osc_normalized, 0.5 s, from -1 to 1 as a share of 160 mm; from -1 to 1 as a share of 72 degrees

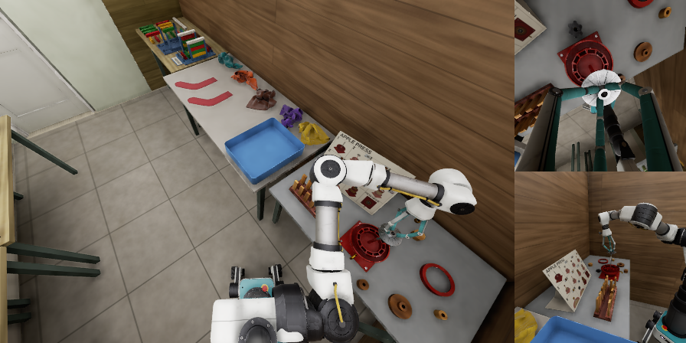R 285 -577 264, -26 10 -96, -89 36 27, 18, tips 0 -9 198, 16 8 199, -16 9 199. Base. Camera 116 -11 1049, 52 -1 -85, -3 -100 0

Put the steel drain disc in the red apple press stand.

[-0.001, 0.001, -0.073, 0.000, 0.000, 0.000, 0.97, 0.000, 0.000, 0.000, 0.000, 0.000, 0.000, 0.000, 0.000, 0.000, 0.000, 0.000, 0.000]
